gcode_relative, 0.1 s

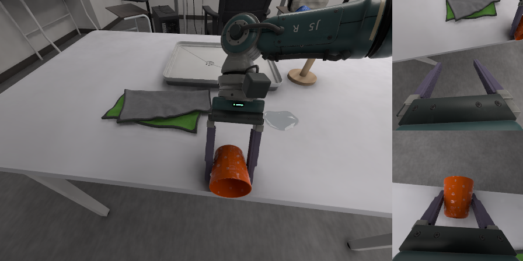R 225 -174 19, -46 45 -77, 70 71 0, 61. L 347 115 137, 35 -43 -83, -77 -64 1, 80. Camera 160 -48 298, 51 -40 -76, -62 -79 0

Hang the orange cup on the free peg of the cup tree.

T1 G91 G1 X1.0 Y-1.0 Z1.6 A0.0 B0.0 C-0.4 S56.5
